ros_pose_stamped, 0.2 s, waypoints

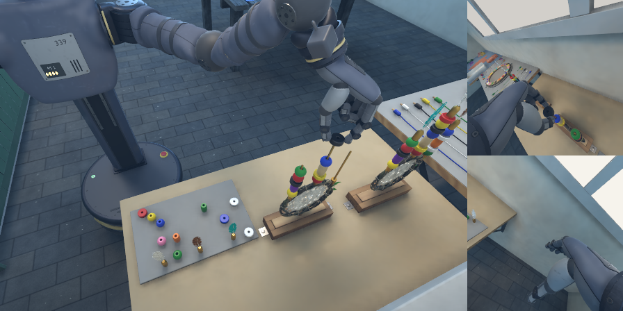R 540 -220 1035, 0 0 -100, 100 0 0, 96, tips 15 -12 123, 21 106 124, 4 106 125, -13 107 122, -28 104 102. L 715 475 1057, 17 -10 -98, -54 -84 -1, 12, tips 16 -26 124, 15 -63 126, 7 -43 67, -10 -41 60, -22 -40 54. Base. Camera 907 179 1362, -57 27 -77, 41 91 2
right_pose: {position: {x: 0.5399, y: -0.2198, z: 1.0347}, orientation: {x: -0.707, y: -0.707, z: 0.000, w: 0.000}}
right_gripper: {position: 0.0960}
right_thumb: {thumb_x: 0.0149, thumb_y: -0.0121, thumb_z: 0.1231}
right_index: {index_x: 0.0211, index_y: 0.1057, index_z: 0.1242}
right_middle: {middle_x: 0.0040, middle_y: 0.1063, middle_z: 0.1253}
right_ring: {ring_x: -0.0125, ring_y: 0.1067, ring_z: 0.1216}
right_little: {little_x: -0.0282, little_y: 0.1044, little_z: 0.1022}
left_pose: {position: {x: 0.7145, y: 0.4755, z: 1.0573}, orientation: {x: 0.954, y: -0.282, z: 0.097, w: 0.023}}
left_gripper: {position: 0.0119}
left_thumb: {thumb_x: 0.0157, thumb_y: -0.0264, thumb_z: 0.1243}
left_index: {index_x: 0.0151, index_y: -0.0633, index_z: 0.1258}
left_middle: {middle_x: 0.0066, middle_y: -0.0434, middle_z: 0.0673}
left_ring: {ring_x: -0.0097, ring_y: -0.0414, ring_z: 0.0601}
left_little: {little_x: -0.0216, little_y: -0.0404, little_z: 0.0541}
base: {forward: 0.0000, left: 0.0000, turn_left: 0.000}

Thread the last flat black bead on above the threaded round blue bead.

right_pose: {position: {x: 0.5399, y: -0.2199, z: 1.0347}, orientation: {x: -0.707, y: -0.707, z: 0.000, w: 0.000}}
right_thumb: {thumb_x: 0.0149, thumb_y: -0.0120, thumb_z: 0.1231}
left_pose: {position: {x: 0.7147, y: 0.4755, z: 1.0401}, orientation: {x: 0.954, y: -0.282, z: 0.097, w: 0.024}}
left_gripper: {position: 0.0000}
left_thumb: {thumb_x: 0.0160, thumb_y: -0.0315, thumb_z: 0.1233}
left_index: {index_x: 0.0157, index_y: -0.0575, index_z: 0.1245}
left_middle: {middle_x: 0.0066, middle_y: -0.0434, middle_z: 0.0675}
left_ring: {ring_x: -0.0098, ring_y: -0.0414, ring_z: 0.0598}
left_little: {little_x: -0.0210, little_y: -0.0408, little_z: 0.0534}
base: {forward: -0.0001, left: 0.0000, turn_left: 0.000}
